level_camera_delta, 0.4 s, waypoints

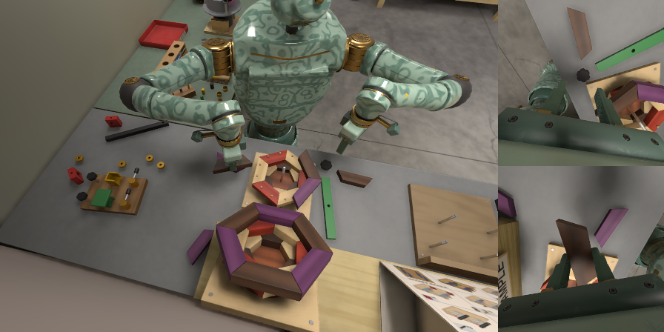R -58 637 385, -1 100 1, -23 -1 97, 36. L 307 626 441, -1 100 0, -71 -1 -71, 49. Base. Camera 790, -1 87 50, 100 1 0

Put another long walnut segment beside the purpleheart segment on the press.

R609503419499537500490 L563513523500469500500 B500500500
